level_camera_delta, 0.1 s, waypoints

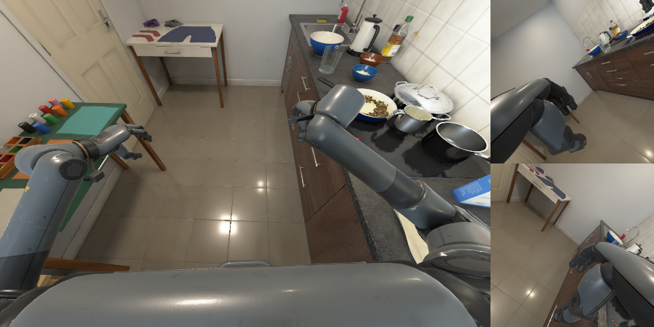R 180 399 430, -1 99 13, -3 -13 99, 75, tips 17 1 123, 28 92 125, 6 93 124, -17 92 121. L -346 425 366, 17 90 40, -36 43 -83, 45, tips 17 -16 123, 26 -77 124, 6 -77 125, -15 -78 121. Base. Head -2 55. Camera 1511, 0 82 57, 100 0 0

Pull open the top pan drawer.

R500500500500500500501t500500500i500500500m500500500r500500500 L501500501500500500499t500500500i500500500m500501500r500500500 B571500502 E503500
